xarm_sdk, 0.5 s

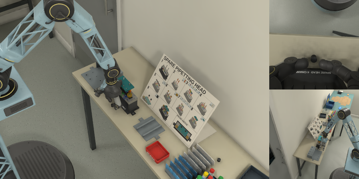R 556 -207 23, 0 3 -100, -2 100 3, 21, tips 0 -24 158, 30 124 157, 0 20 160, -30 124 157. Base. Camera -86 -1351 1509, 39 57 -72, 82 -57 0
arm.set_servo_cartesian([555.5, -206.7, 23.0, 178.1, 0.2, -179.0])
arm.set_gripper_position(119)
arm.move_thumb(0.0, -24.3, 157.8)
arm.move_index(30.3, 124.5, 156.8)
arm.move_middle(0.0, 20.3, 160.0)
arm.move_ring(-30.3, 124.4, 157.0)
base.move(0.0, 0.0, 0.0)

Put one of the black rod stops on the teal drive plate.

arm.set_servo_cartesian([557.0, -206.1, 9.1, 178.1, 0.2, -179.0])
arm.set_gripper_position(109)
arm.move_thumb(0.0, -23.3, 157.8)
arm.move_index(30.3, 125.5, 156.8)
arm.move_middle(0.0, 20.3, 160.1)
arm.move_ring(-30.3, 125.4, 157.0)
